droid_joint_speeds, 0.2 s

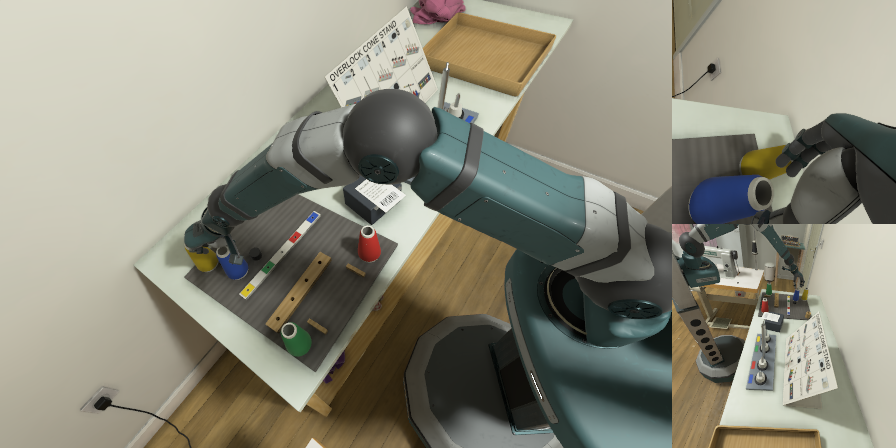R joints 20 56 77 8 -23, 720 -244 941, -2 -24 -97, 100 -4 -1, 50, tips 15 15 124, 21 80 125, 4 80 126. Torso joints 719. Base. Camera 380 178 1636, 7 -55 -83, -99 4 -11

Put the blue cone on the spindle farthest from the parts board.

[0.00, 0.06, 0.02, -0.08, 0.00, 0.48, 0.000, 0.000, 0.000, 0.000, 0.000, 0.000, 0.000, 0.000, 0.000, 0.000, 0.000, 0.000, 0.00]
